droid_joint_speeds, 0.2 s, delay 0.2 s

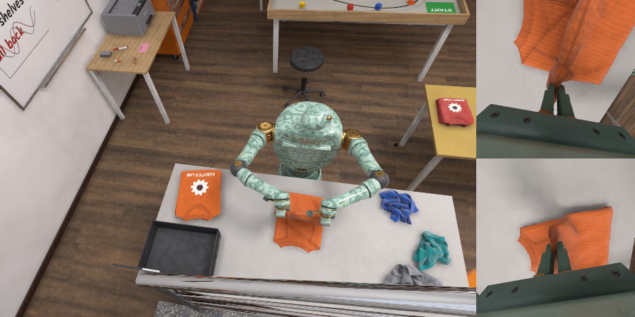R joints 111 25 -90 89 139 -116 13, 532 -99 168, -5 1 -100, -100 0 5, 8. L joints 119 26 -100 86 143 -110 4, 543 125 175, -7 1 -100, -100 -1 7, 7. Torso joints 231. Base. Camera 1176 -75 1766, -51 -17 -85, -18 98 -9

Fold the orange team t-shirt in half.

[-0.25, -0.12, 0.03, -0.41, -0.11, 0.02, -0.32, 0.93, -0.27, -0.20, -0.01, -0.47, -0.09, 0.00, -0.22, 0.96, 0.000, 0.000, 0.000, 0.00]
